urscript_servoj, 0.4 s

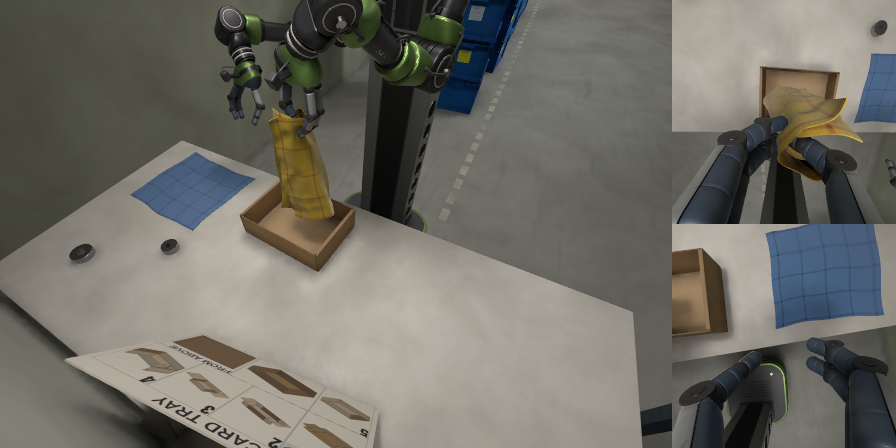R joints 27 -14 119 46 -104 67, 409 -277 203, 34 0 -94, 0 -100 0, 48, tips 0 -33 146, 12 33 147, -12 32 147. L joints -11 20 108 41 -109 120, 547 66 351, 8 0 -100, 0 -100 0, 0, tips 0 7 146, 12 -5 147, -12 -4 148. Torso joints 792. Base. Camera 966 440 693, -54 -38 -76, -56 83 -2
servoj([0.4753, -0.2521, 2.0816, 0.7958, -1.8201, 1.1763]) # right
rq_move(157) # right
set_thumb([0.000, -0.033, 0.146]) # right
set_index([0.012, 0.033, 0.147]) # right
set_middle([-0.012, 0.032, 0.147]) # right
servoj([-0.1936, 0.3485, 1.8856, 0.7120, -1.9055, 2.0932]) # left
rq_move(255) # left
set_thumb([0.000, 0.007, 0.146]) # left
set_index([0.012, -0.005, 0.147]) # left
set_middle([-0.012, -0.004, 0.148]) # left
set_torso([0.792])
set_base([0.000, 0.000, 0.0000])

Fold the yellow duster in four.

servoj([0.4735, -0.2532, 2.0837, 0.7948, -1.8189, 1.1774]) # right
set_middle([-0.012, 0.031, 0.147]) # right
servoj([-0.1926, 0.3479, 1.8869, 0.7127, -1.9063, 2.0933]) # left
set_thumb([0.000, -0.011, 0.137]) # left
set_index([0.012, 0.009, 0.140]) # left
set_middle([-0.012, 0.012, 0.140]) # left
set_base([0.000, -0.001, -0.0003])
